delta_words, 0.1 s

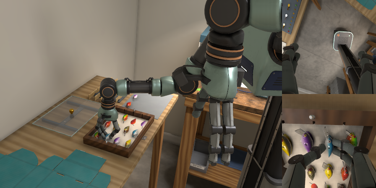R -100 738 998, 0 100 0, -95 0 30, 12, tips 0 -15 145, 12 14 146, -12 14 146. L 150 303 438, 0 100 0, -9 0 100, 126, tips 0 75 145, 12 -74 147, -12 -74 147. Base. Camera 763, 3 46 89, 100 -7 0

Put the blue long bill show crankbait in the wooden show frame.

R right 1 down 2 tipaway 0 close 12t500501500i500500500m500499500 L right 1 B500500500
